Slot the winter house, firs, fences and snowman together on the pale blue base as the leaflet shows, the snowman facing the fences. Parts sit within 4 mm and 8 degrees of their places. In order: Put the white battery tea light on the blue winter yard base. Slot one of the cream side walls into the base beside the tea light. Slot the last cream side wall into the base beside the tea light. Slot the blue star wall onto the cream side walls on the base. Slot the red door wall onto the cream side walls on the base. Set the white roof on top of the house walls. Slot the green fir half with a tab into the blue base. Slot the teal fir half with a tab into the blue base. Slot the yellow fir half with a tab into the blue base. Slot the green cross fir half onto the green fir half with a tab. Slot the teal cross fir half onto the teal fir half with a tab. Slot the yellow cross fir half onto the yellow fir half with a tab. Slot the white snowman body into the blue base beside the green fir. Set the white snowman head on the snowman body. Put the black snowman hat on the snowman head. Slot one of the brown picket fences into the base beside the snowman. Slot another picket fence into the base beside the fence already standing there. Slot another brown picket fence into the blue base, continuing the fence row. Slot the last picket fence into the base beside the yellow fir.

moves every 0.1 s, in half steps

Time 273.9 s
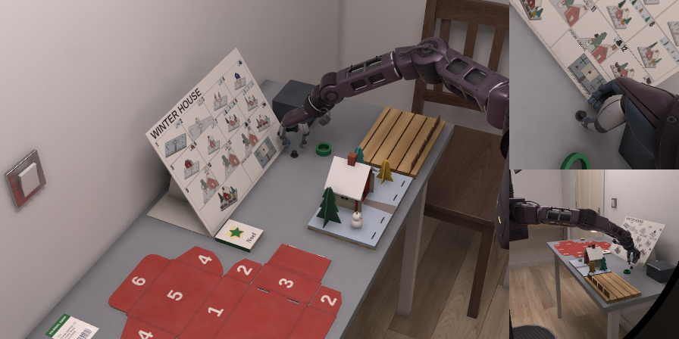C540 R513807638500600500403500524025t513521605i520558605m505558605r492534555l482533550e594735617

R500514498
R501522496
R500526498
R500524498
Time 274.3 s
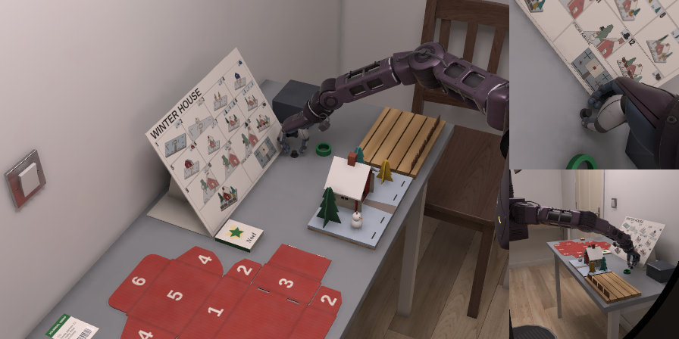C540 R512812638500600500403500524025t513521605i520558605m505558605r492534555l482533550e593738616

R502514498
R503506496
hold
hold
Rt500505500i500496500m500496500
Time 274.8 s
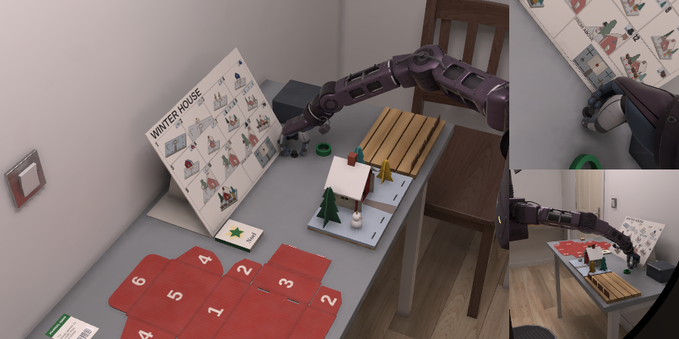C540 R513813638500600500403500524025t513521605i520558605m505558605r492534555l482533550e592739616

hold
Rt500505500i500496500m500495500
Rt500505500i500496500m500495500
Rt500504500i500496500m500496500
